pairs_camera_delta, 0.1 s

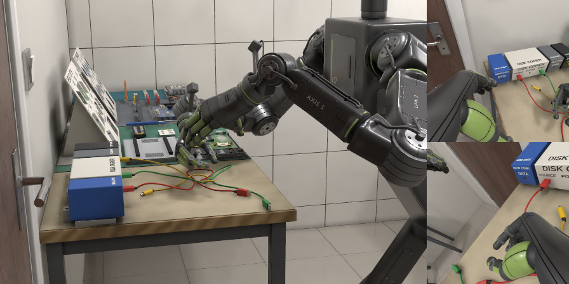R -12 52 1517, 68 57 -46, -72 41 -56, 5, tips 15 32 124, 15 61 125, 6 44 74, -9 40 66, -21 39 60. L 1 -19 1317, -10 65 75, 98 -7 18, 96, tips 15 12 123, 21 -106 124, 4 -106 125, -13 -107 122, -28 -104 102. Base. Camera 515, -2 -97 -25

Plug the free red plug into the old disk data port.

R: position x=+12 y=+11 z=+6 rotation rx=-0.1 ry=-11.0 rz=+6.4 grip=+1 thumb thumb_x=+0 thumb_y=+0 thumb_z=+0 index index_x=+0 index_y=+0 index_z=+0 middle middle_x=+0 middle_y=+0 middle_z=+0 little little_x=+0 little_y=+0 little_z=+0 | L: position x=+0 y=+0 z=+0 rotation rx=+0.0 ry=+0.0 rz=-0.1 | base forward=+0 left=+0 turn_left=+0.0
